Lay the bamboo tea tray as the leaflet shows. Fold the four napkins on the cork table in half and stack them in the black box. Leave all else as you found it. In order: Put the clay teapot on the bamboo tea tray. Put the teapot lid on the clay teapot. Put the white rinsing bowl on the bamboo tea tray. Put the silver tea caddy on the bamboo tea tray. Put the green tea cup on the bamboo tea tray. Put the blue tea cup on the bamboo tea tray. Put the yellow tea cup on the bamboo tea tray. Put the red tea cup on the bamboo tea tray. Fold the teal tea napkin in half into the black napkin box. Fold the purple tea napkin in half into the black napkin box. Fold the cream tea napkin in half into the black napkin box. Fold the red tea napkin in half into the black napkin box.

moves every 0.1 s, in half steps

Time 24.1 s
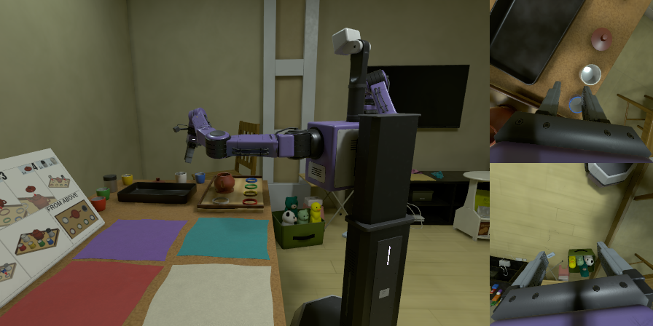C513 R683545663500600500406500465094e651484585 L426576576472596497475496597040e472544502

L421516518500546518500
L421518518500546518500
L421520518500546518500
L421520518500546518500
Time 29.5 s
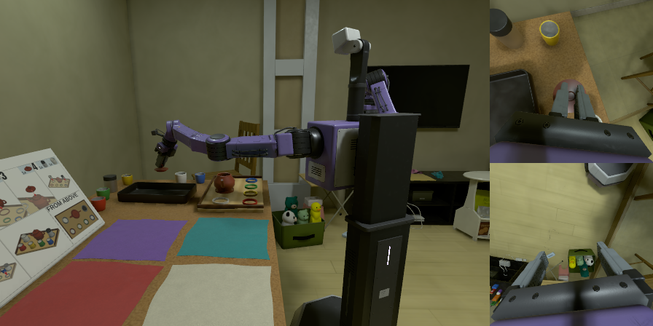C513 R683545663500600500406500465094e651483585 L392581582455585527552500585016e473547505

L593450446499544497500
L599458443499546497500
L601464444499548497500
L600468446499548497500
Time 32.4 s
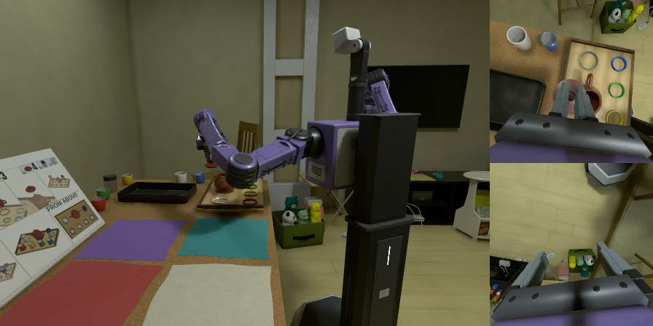C513 R683545663500600500406500465094e651483585 L462570549502586551600500495016e494556453

L582508481
L574514484
L560520488
L539526493
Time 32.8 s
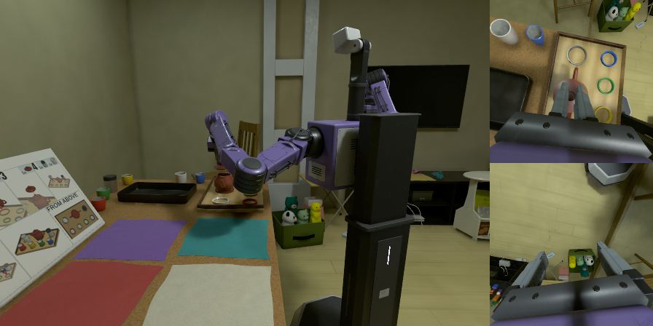C513 R683545663500600500406500465094e651483585 L473572547502586551600500495016e500559448

L521526495
L508520497
hold
hold
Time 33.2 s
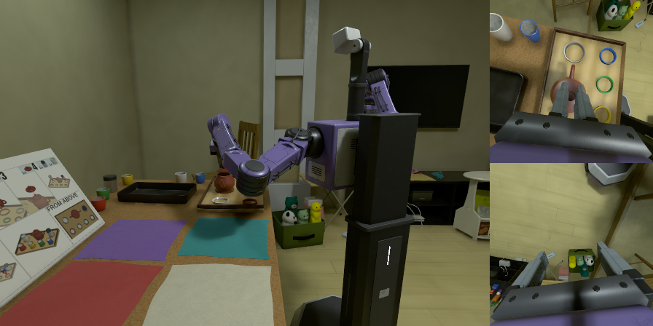C513 R683545663500600500406500465094e651483585 L474575546503586551600500495016e503560447

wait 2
L500502500
L500506500502500501500
L500510500
L500512500
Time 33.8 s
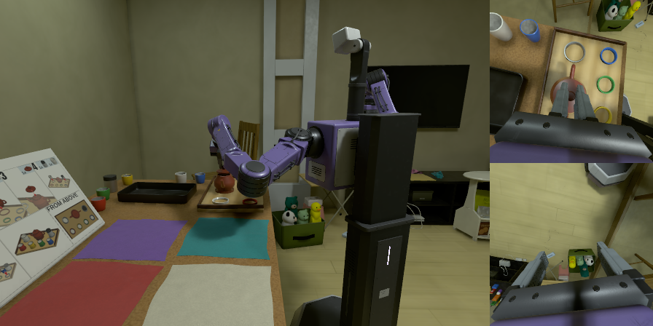C513 R683545663500600500406500465094e651483585 L474576546502586552600500495016e503561447

L500512500
L500512500
L500510500
L500510500
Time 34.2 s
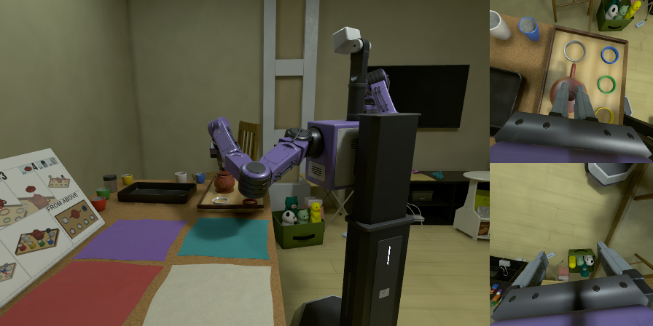C513 R683545663500600500406500465094e651483585 L474578546502585552600500495016e504562446

hold
hold
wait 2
L500502500
L500504500
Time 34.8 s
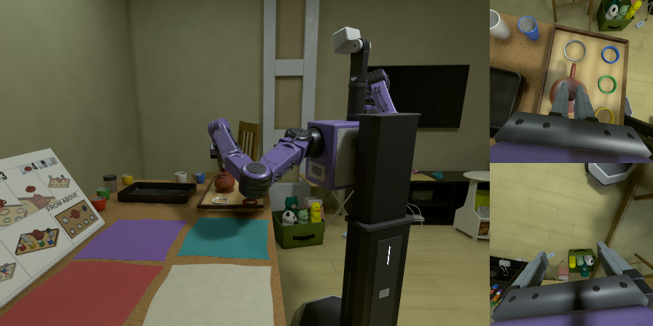C513 R683545663500600500406500465094e651483585 L474578546502585552600500495016e504562446

hold
hold
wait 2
L501502498
hold
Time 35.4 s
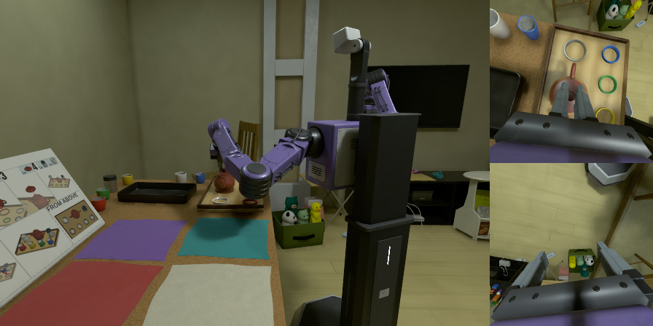C513 R683545663500600500406500465094e651483585 L474579546502585552600500495016e505562446

L500504500
L500504500
hold
L500502500
hold
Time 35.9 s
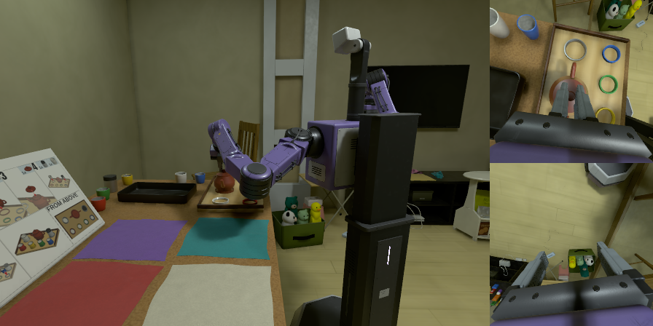C513 R683545663500600500406500465094e651483585 L474580546502585552600500495016e505562446

hold
L500502500500500500514
hold
hold
hold
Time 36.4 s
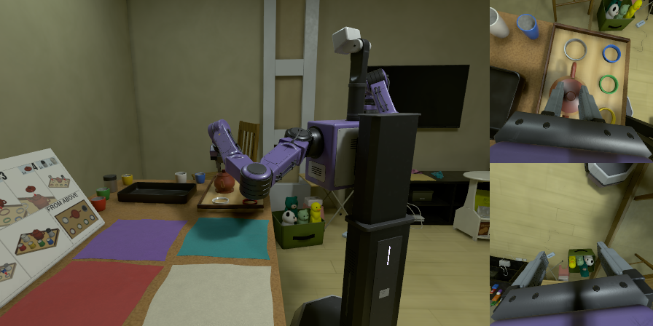C513 R683545663500600500406500465094e651483585 L474580546502585552600500495030e505563446

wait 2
L500488500
L500474500500500500504
L495454504498498499500
L488444510498494499505
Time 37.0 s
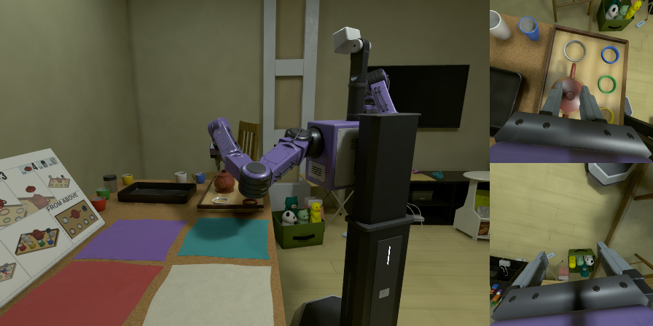C513 R683545663500600500406500465094e651483585 L474577546502586552600500495034e504561446

L469450525495484497500
L449466539490472497506
L432484550487462495500
L422498556485458494505
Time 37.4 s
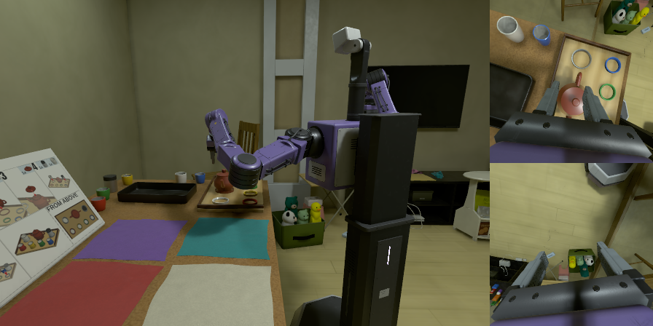C513 R683545662500600500406500465094e651483585 L468571551498588548600499506046e495555452

L418504559483456494500
L417508561483456494506
L415508560482454495500
L417508561484454496505
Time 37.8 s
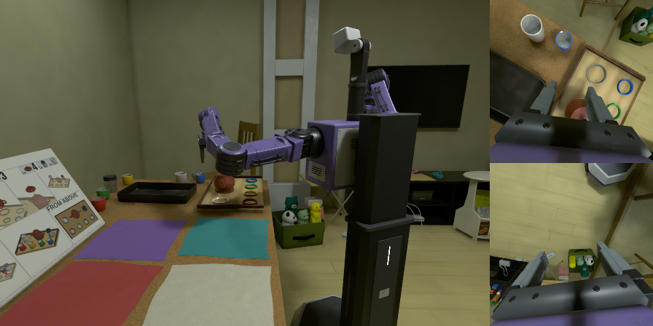C513 R683545663500600500406500465094e651483585 L455571560492592539596496529057e485548463

L417508561484454496500
L418510559484454496506
L418512559485454494500
L419516557485456494505
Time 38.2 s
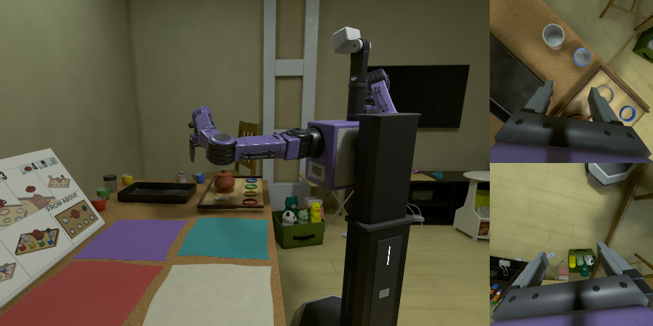C513 R683545663500600500406500465094e651483585 L443573569487595528586497551068e477543478

L420522556485456494500
L421526554485458494504
L419534553488460494500e482490610
L422542552488462492504e490498607
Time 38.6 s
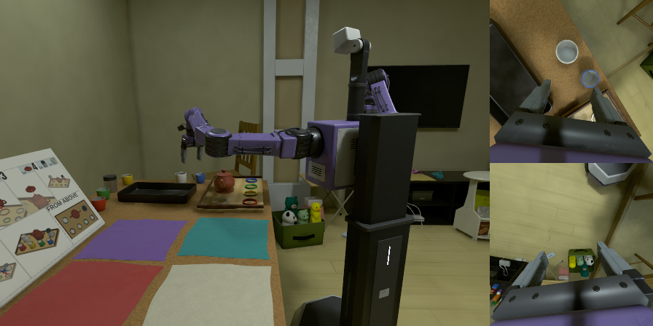C513 R683545663500600500406500465094e651483585 L431576577486598517572499569077e473540494

L425548549490464493500
L432548544490466493500
L444542534494472495500
L458530526496480495500
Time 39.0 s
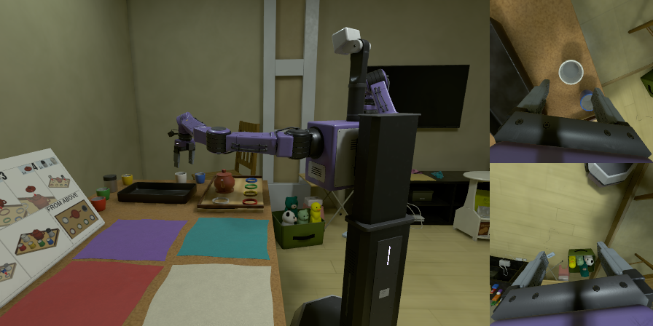C513 R683545663500600500406500465094e651483585 L420583585488599509559500581081e473540510

L473518513498488499500
hold
hold
hold
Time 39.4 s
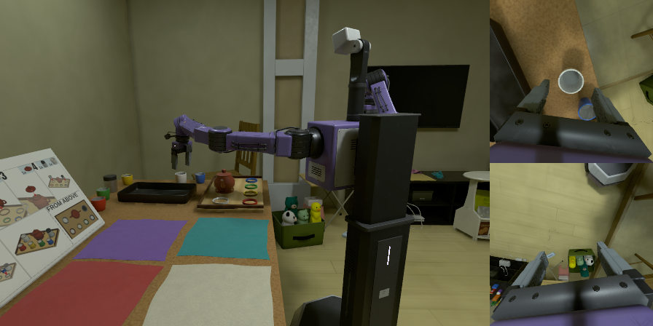C513 R683545663500600500406500465094e651483585 L417586586488599508555500584081e474541516

L500500500
hold
L500502500
L496510503
L492522503
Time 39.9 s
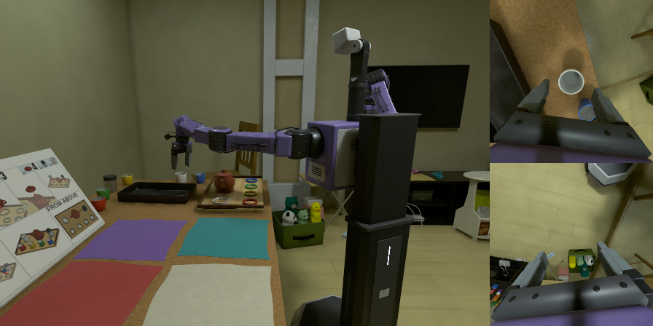C513 R683545663500600500406500465094e651483585 L417586587488599508555500584081e474541516

L488538505
L487550507498500499497
L490556506
L494556504
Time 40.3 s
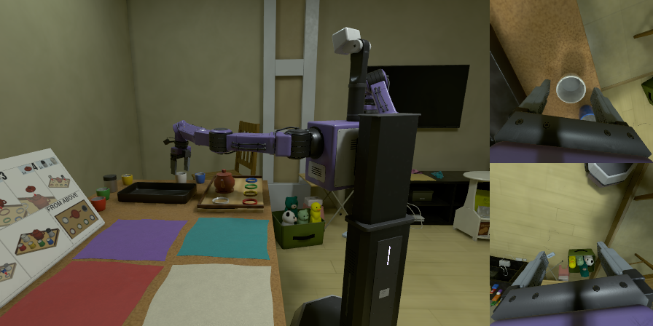C513 R683545663500600500406500465094e651483585 L415593588489599507555500584078e474542518

L497550501
L498542499
hold
L501514498
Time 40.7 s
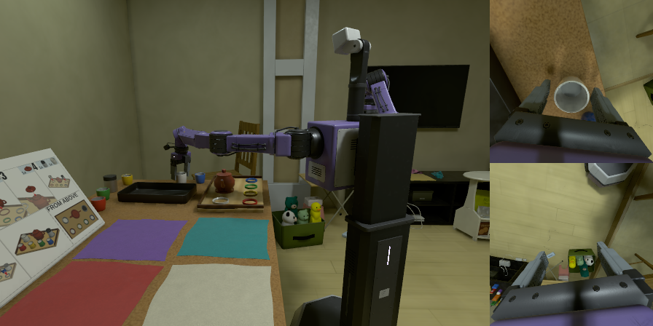C513 R683545663500600500406500465094e651483585 L415600587489599507555501584078e474544519

L500506500
hold
L500500500
hold
L500498500500500500495
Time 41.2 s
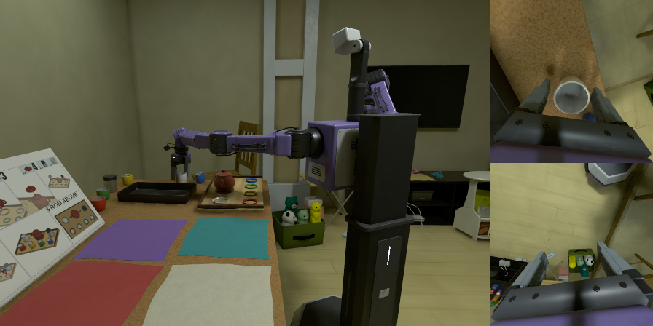C513 R683545663500600500406500465094e651483585 L415600588489599507555500584078e474544519

hold
L500498500500498500495
hold
L500500500500500500495
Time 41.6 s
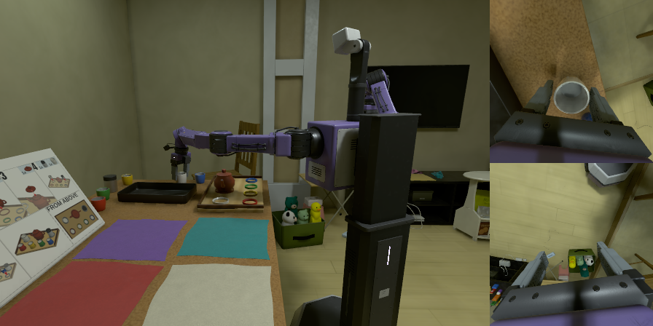C513 R683545663500600500406500465094e651483585 L415600588488599507554500584062e474544519

hold
L500500500500500500495
hold
L500500500500500500495
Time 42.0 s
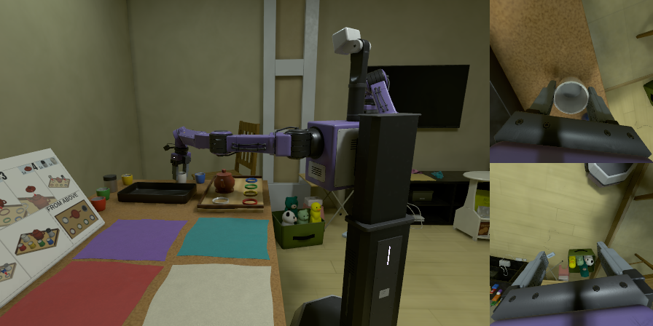C513 R683545663500600500406500465094e651483585 L415600588488599507554501584057e474544519

hold
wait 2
L500488500
L500474500
L500452500
